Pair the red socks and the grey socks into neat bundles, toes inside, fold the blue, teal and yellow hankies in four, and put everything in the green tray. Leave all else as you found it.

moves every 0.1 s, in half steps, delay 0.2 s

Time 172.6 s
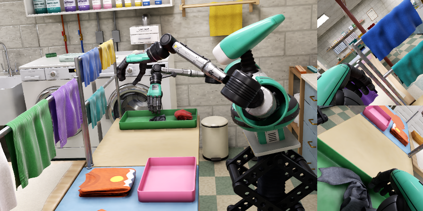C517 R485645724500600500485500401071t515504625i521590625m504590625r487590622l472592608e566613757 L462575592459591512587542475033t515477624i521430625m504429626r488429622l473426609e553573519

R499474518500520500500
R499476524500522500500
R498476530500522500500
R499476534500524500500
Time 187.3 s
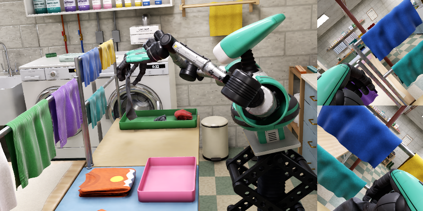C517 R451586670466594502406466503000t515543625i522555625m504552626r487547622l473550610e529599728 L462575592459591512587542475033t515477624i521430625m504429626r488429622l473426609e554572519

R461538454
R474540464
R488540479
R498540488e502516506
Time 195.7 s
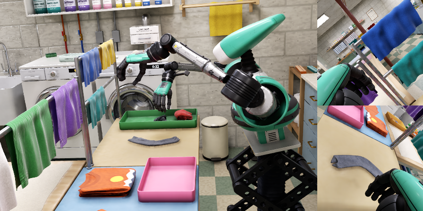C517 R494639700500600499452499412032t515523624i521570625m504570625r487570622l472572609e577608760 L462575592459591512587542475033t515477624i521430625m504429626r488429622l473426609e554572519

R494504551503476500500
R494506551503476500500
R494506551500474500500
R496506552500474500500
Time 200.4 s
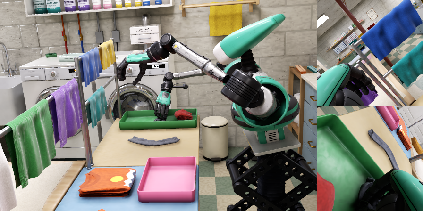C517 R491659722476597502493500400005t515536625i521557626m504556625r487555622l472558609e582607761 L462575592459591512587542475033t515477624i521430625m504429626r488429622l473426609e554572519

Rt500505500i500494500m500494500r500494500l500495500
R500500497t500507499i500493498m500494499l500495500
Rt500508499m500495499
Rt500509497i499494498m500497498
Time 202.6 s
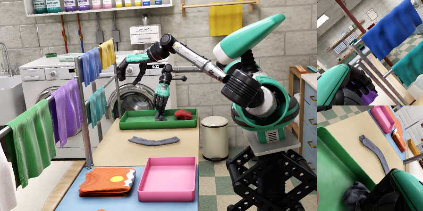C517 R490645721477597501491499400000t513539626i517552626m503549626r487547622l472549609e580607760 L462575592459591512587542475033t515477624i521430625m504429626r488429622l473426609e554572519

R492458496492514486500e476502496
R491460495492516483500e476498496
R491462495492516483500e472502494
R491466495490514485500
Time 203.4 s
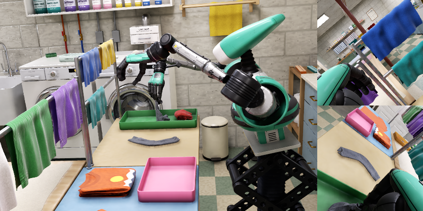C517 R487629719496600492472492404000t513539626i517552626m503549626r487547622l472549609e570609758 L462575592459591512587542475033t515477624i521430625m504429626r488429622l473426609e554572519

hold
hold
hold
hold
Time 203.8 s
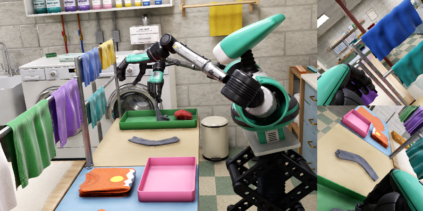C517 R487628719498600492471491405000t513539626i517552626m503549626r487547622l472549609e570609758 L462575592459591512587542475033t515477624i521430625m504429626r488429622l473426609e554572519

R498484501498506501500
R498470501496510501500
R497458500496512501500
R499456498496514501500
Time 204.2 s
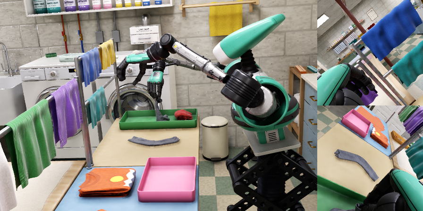C517 R487626719497600491469491405000t513539626i517552626m503549626r487547622l472549609e570609758 L462575592459591512587542475033t515477624i521430625m504429626r488429622l473426609e554572519

R497454497494516502500
R497450497494516502500
R498448494495518504500
R497448493495520504500
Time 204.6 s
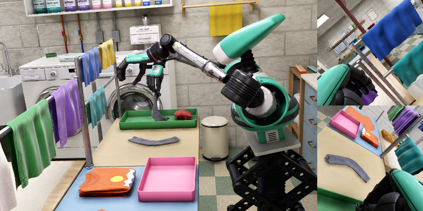C517 R486617719495599488459486410000t513539626i517552626m503549626r487547622l472549609e570607758 L462575592459591512587542475033t515477624i521430625m504429626r488429622l473426609e554572519

R497446490494520505500
R498446488493522503500
R500446487494524502500
R500448484495524504500
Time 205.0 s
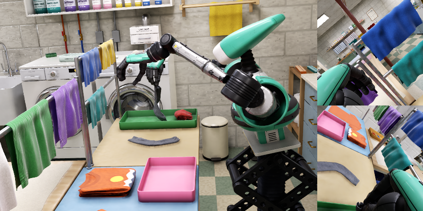C517 R485606717490598485448482417000t513539626i517552626m503549626r487547622l472549609e571605758 L462575592459591512587542475033t515477624i521430625m504429626r488429622l473426609e554572519

R501450482497526505500
R502452480495528504500
R502452478494528505500
R502454473497528505500
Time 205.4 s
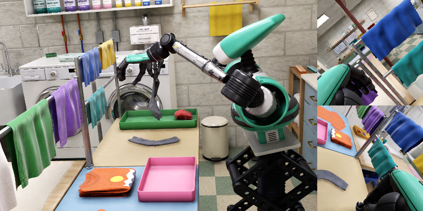C517 R485596714485597484434478428000t513539626i517552626m503549626r487547622l472549609e571604759 L462575592459591512587542475033t515477624i521430625m504429626r488429622l473426609e554572519

R502454465497530505500
R505454455497532505500
R506458447497532505500e479484493
R506462441498532504500e473482491
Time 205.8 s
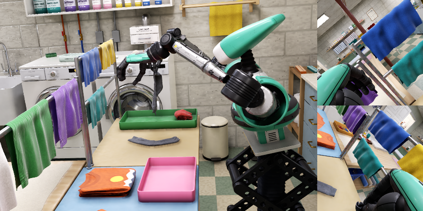C517 R485585706477596485420473447000t513539626i517552626m503549626r487547622l472549609e569602758 L462575593459591512587542475033t515477624i521430625m504429626r488429622l473426609e554572519

R508470440498532504500
R508480440498530504500
R506490444500528503500
R506496444500526503500
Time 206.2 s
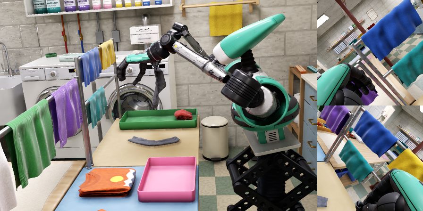C517 R487579696472595489411470465000t513539626i517552626m503549626r487547622l472549609e562598755 L462575592459591512587542475033t515477624i521430625m504429626r488429622l473426609e554572519

R507500445498522501500
R506502447498522501500
R504502448500520500500
R504502448502518499500
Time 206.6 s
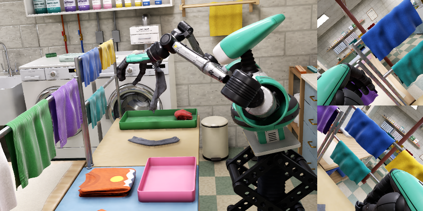C517 R488578684469595493407468481000t513539626i517552626m503549626r487547622l472549609e553595750 L462575592459591512587542475033t515477624i521430625m504429626r488429622l473426609e554572519

R506504449502516499500
R505506452500516500500
R506506457500514500500
R506506459502512499500e471474467
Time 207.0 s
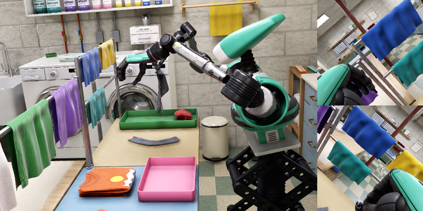C517 R489579674469595498405468494000t513539626i517552626m503550626r487547622l472549609e544591743 L462575592459591512587542475033t515477624i521430625m504429626r488429622l473426609e554572519

R504506463502512499500e480472475
R502506468500510500500e492468481
R502504480
R502502493
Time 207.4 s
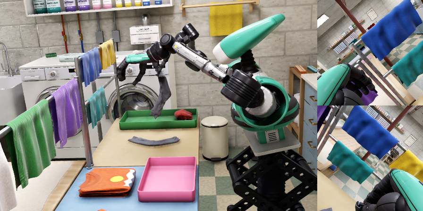C517 R489580666469595501405469502000t513540626i517552626m503550626r487547622l472549609e540585737 L462575592459591512587542475033t515477624i521430625m504429626r488429622l473426609e554572519

hold
hold
hold
hold
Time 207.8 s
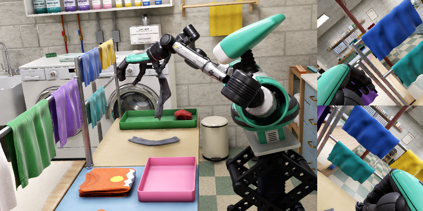C517 R490581664469595501405469503000t513540626i517552626m503550626r487547622l472549609e539584737 L462575592459591512587542475033t515477624i521430625m504429626r488429622l473426609e554572519

hold
hold
hold
hold
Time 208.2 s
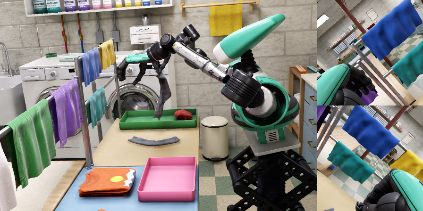C517 R490581664469595501405469503000t513540626i517552626m503550626r487547622l472549609e539584737 L462575592459591512587542475033t515477624i521430625m504429626r488429622l473426609e554572519

hold
hold
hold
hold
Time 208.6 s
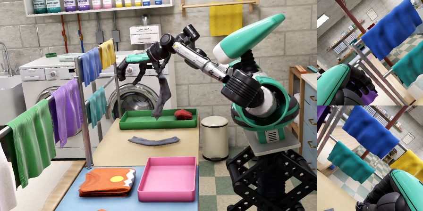C517 R490581664469595501405469503000t513540626i517552626m503550626r487547622l472549609e539584737 L462575592459591512587542475033t515477624i521430625m504429626r488429622l473426609e554572519

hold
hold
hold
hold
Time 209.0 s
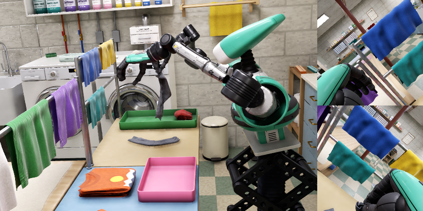C517 R490581664469595501405469503000t513540626i517552626m503550626r487547622l472549609e539584737 L462575592459591512587542475033t515477624i521430625m504429626r488429622l473426609e554572519

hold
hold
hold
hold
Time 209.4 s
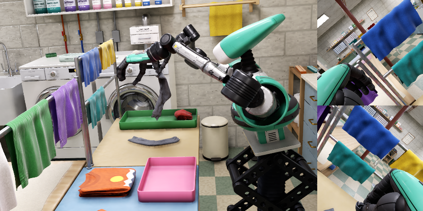C517 R490581664469595501405469503000t513540626i517552626m503550626r487547622l472549609e539584737 L462575592459591512587542475033t515477624i521430625m504429626r488429622l473426609e554572519

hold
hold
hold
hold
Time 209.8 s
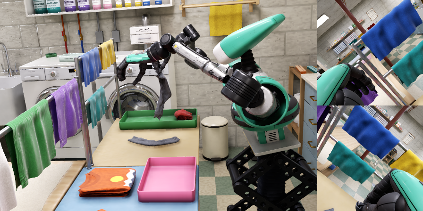C517 R490581664469595501405469503000t513540626i517552626m503550626r487547622l472549609e539584737 L462575592459591512587542475033t515477624i521430625m504429626r488429622l473426609e554572519

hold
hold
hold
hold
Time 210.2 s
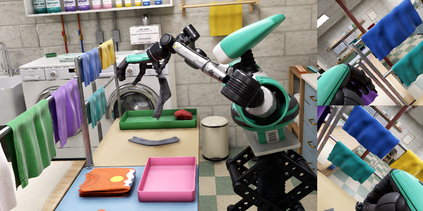C517 R490581664469595501405469503000t513540626i517552626m503550626r487547622l472549609e539584737 L462575592459591512587542475033t515477624i521430625m504429626r488429622l473426609e554572519

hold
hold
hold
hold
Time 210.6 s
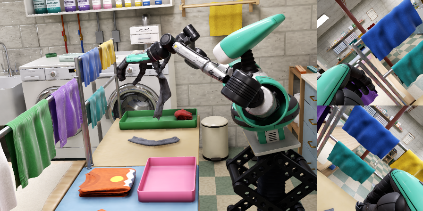C517 R490581664469595501405469503000t513540626i517552626m503550626r487547622l472549609e539584737 L462575592459591512587542475033t515477624i521430625m504429626r488429622l473426609e554572519

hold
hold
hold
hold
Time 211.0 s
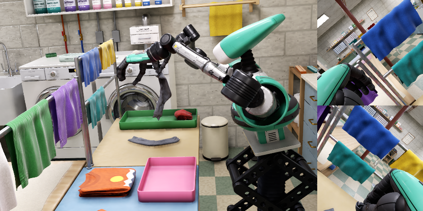C517 R490581664469595501405469503000t513540626i517552626m503550626r487547622l472549609e539584737 L462575592459591512587542475033t515477624i521430625m504429626r488429622l473426609e554572519

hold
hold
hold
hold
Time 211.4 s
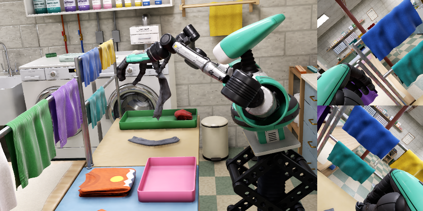C517 R490581664469595501405469503000t513540626i517552626m503550626r487547622l472549609e539584737 L462575592459591512587542475033t515477624i521430625m504429626r488429622l473426609e554572519

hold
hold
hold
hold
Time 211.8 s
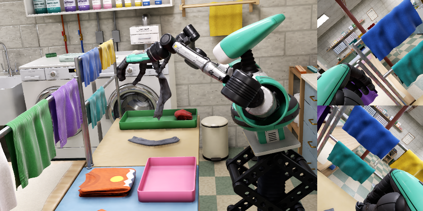C517 R490581664469595501405469503000t513540626i517552626m503550626r487547622l472549609e539584737 L462575592459591512587542475033t515477624i521430625m504429626r488429622l473426609e554572519

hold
R506500498500506497500
R513500497500512497500e502478493
R516500495500516497500e502472490
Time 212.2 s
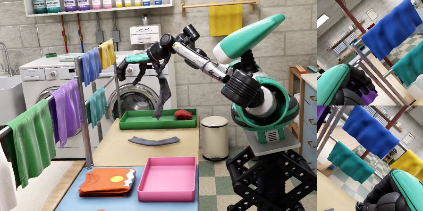C517 R490581664469595501405469505000t513540626i517552626m503550626r487547622l472549609e539584737 L462575593459591512587542475033t515477624i521430625m504429626r488429622l473426609e554572519

R519500495500518497500e504468489
R521504494499518496500e503470488
R522504495499520496500e507464487
R525508496499522496500e507462484
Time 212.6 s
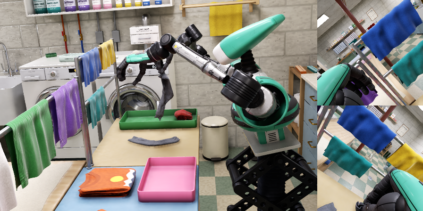C517 R494581663472596504406471516000t513540626i517552626m503550626r487547622l472549609e540578734 L462575592459591512587543475033t515477624i521430625m504429626r488429622l473426609e554572519

R523506494499524496500e508460481
R523508494499524496500e511458481
R526510494499526493500e512458480
R526510494498526494500e519452479
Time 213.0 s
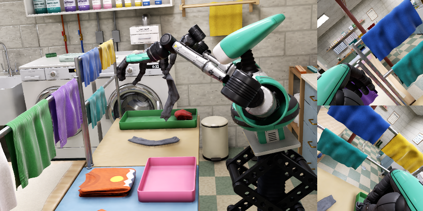C517 R499583662476597508409475532000t513540626i517552626m503550626r487547622l472549609e542570731 L462575592459591512587542475033t515477624i521430625m504429626r488429622l473426609e554572519

R525512496498526494500e524452478
R525512496498526494500e527452479
R526512497498526494500e525456477
R525514496497526493500e521462478
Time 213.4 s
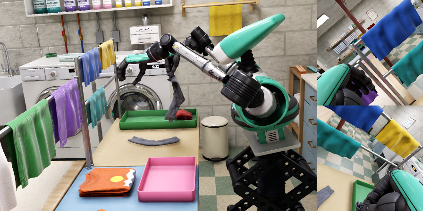C517 R504586661481598510415479548000t513540626i517552626m503550626r487547622l472549609e546560727 L462575592459591512587542475033t515477624i521430625m504429626r488429622l473426609e554573519

R523516497497526493500e518468478
R522518498495526494500e514474479
R520520497496524495500e511478481
R519520498496522495500e507484484
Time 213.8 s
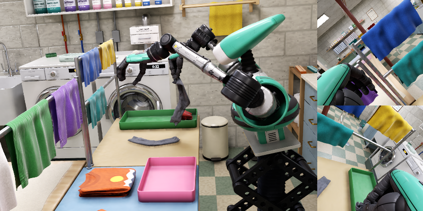C517 R509589660487599510425484564000t513540626i517552626m503550626r487547622l472549609e550553723 L462575592459591512587542475033t515477624i521430625m504429626r488429622l473426609e554573519

R519522498496520495500e504488486
R517520499496520495500e501492489
R516518497496518495500e501492489
R514516499496516495500e499496493
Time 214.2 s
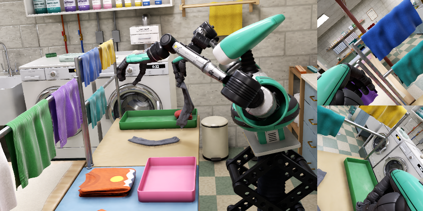C517 R513594660492599509435488575000t513540626i517552626m503550626r487547622l472549609e551550719 L462575592459591512587542475033t515477624i521430625m504429626r488429622l473426609e554572519

R512514498497512497500e499498496
R506508501499508498500e497498497
hold
R500500500499500498500
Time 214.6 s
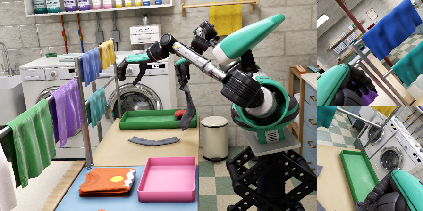C517 R516597659495600508442491581000t513540626i517552626m503550626r487547622l472549609e551550718 L462575592459591512587542475033t515477624i521430625m504429626r488429622l473426609e554573519

hold
hold
R500498500
hold
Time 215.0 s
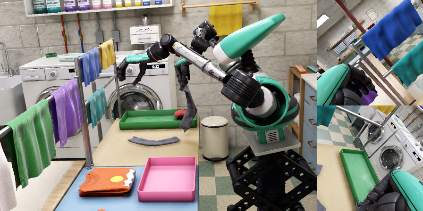C517 R516597659495600507442491581000t513540626i517552626m503550626r487547622l472549609e551550718 L462575592459591512587542475033t515477624i521430625m504429626r488429622l473426609e554572519

hold
hold
hold
hold
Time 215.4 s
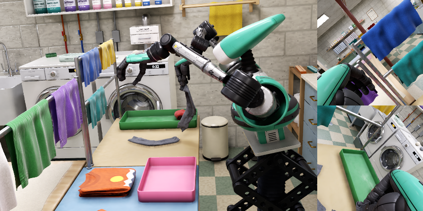C517 R516597659495600507441491581000t513540626i517552626m503550626r487547622l472549609e551550718 L462575592459591512587542475033t515477624i521430625m504429626r488429622l473426609e554572519

hold
hold
hold
hold
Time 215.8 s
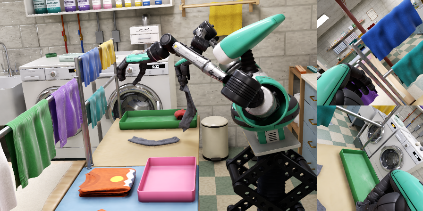C517 R516597659495600507441491581000t513540626i517552626m503550626r487547622l472549609e551550718 L462575592459591512587542475033t515477624i521430625m504429626r488429622l473426609e554572519

R504506499
R507512499
R507518499
R507520499500502500500
R506520498497502500500
